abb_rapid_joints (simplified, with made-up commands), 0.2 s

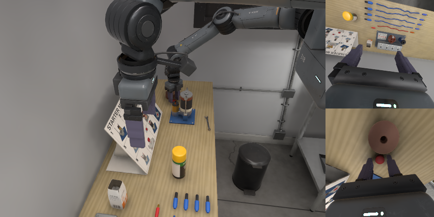R joints 77 37 -123 52 -50 15 -22, 553 -429 23, 0 0 -100, -69 -72 0, 40. L joints 141 36 -135 90 -80 39 131, 518 322 479, 0 0 -100, 0 100 0, 94. Torso joints 761. Base. Camera 407 676 797, 15 -78 -60, -99 -17 -3
T_ROB_R: MoveAbsJ [77.0,36.6,-123.4,51.8,-50.1,15.2,-22.4], v10, fine, tool0;
T_ROB_R: g_MoveTo 40.3;
T_ROB_L: MoveAbsJ [140.8,35.9,-135.4,89.8,-80.3,38.8,131.0], v10, fine, tool0;
T_ROB_L: g_MoveTo 94.0;
Set_torso [761.1];
Set_base [0.0,0.0,0.0];

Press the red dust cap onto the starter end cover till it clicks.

T_ROB_R: MoveAbsJ [76.0,35.9,-123.5,50.4,-49.5,15.4,-22.5], v40, fine, tool0;
Set_base [0.2,-0.2,0.0];
